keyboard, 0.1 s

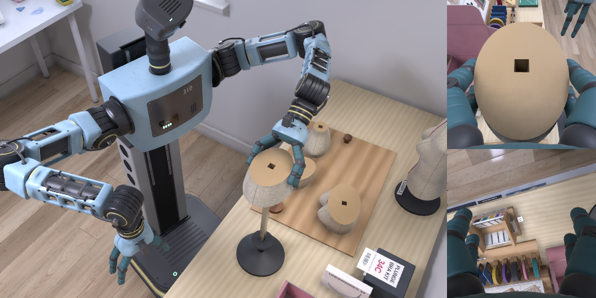R -207 943 504, 0 100 0, 75 0 66, 112, tips 19 -66 131, 19 66 131, -19 66 131, -19 -66 131. L 116 794 657, -45 57 -69, -83 1 55, 94, tips 19 55 132, 19 -55 132, -19 -61 131, -19 61 132. Base. Camera 1996, 0 74 68, 100 0 0

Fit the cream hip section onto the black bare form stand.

L> d1 f2 x15
